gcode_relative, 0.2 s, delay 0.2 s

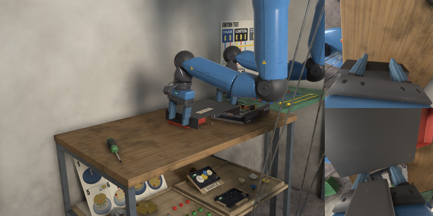R 413 -17 98, 17 -1 -99, 98 6 17, 62. L 398 271 99, 18 1 -98, 98 3 18, 62. Base. Camera -465 1035 427, 76 -61 -24, -63 -77 -4

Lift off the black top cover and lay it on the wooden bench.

T1 G91 G1 X-6.1 Y26.5 Z-3.1 A0.1 B0.1 C-0.6 S61.7
T2 G91 G1 X-4.1 Y26.4 Z-3.1 A-0.1 B0.1 C-0.6 S62.1
